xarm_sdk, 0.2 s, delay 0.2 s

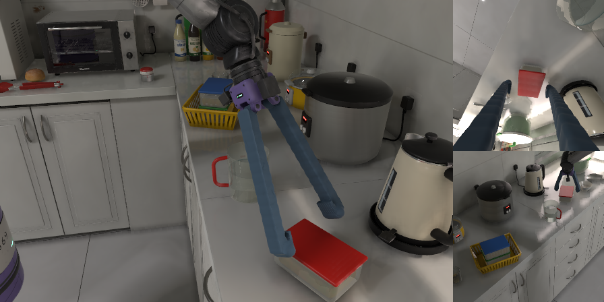R 843 -319 105, 30 -47 -83, 85 53 1, 134. Camera 579 -850 595, 16 86 -49, 98 -18 0
arm.set_servo_cartesian([843.4, -319.4, 104.8, 179.6, 33.6, 121.7])
arm.set_gripper_position(601)

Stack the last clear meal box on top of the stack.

arm.set_servo_cartesian([843.7, -323.3, 102.9, 179.7, 33.9, 121.4])
